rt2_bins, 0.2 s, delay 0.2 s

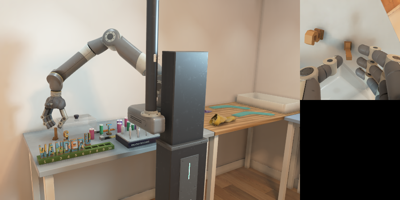R 521 462 94, 6 6 -100, 63 77 9, 30, tips 0 -28 176, 30 26 178, 0 25 178, -30 25 178. Base. Camera -1005 748 555, 83 -52 -21, -52 -85 2

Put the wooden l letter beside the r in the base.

0 128 128 124 128 128 128 204 128 128 128 128 128 128 128 128 128 128 128 128 128 128 128
